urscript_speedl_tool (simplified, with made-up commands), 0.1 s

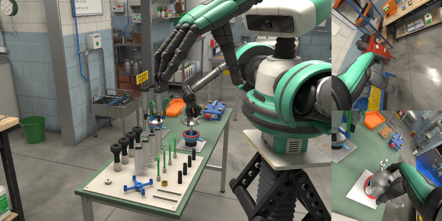R 140 633 1594, 2 100 -3, 35 2 94, 92, tips 16 -9 124, 24 98 125, 6 99 125, -10 43 55, -22 42 50. L 52 111 454, 0 100 -1, 99 0 11, 96, tips 15 12 123, 21 -106 124, 4 -106 125, -13 -107 122, -28 -104 102. Base. Camera 780, 0 34 94, 100 1 0

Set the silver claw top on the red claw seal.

right: speedl(in_tool([0.002, 0.006, 0.025, 0.00, 0.00, 0.00]), a=5)
right: rq_move(48)
right: set_thumb([0.000, 0.000, 0.000])
right: set_index([0.000, 0.000, 0.000])
right: set_middle([0.000, 0.000, 0.000])
right: set_ring([0.000, 0.000, 0.000])
right: set_little([0.000, 0.000, 0.000])
left: speedl(in_tool([0.000, 0.000, 0.000, 0.00, 0.00, 0.00]), a=5)
left: rq_move(0)
left: set_thumb([0.000, 0.000, 0.000])
left: set_index([0.000, 0.000, 0.000])
left: set_middle([0.000, 0.000, 0.000])
left: set_ring([0.000, 0.000, 0.000])
left: set_little([0.000, 0.000, 0.000])
set_base([0.000, 0.000, 0.00])
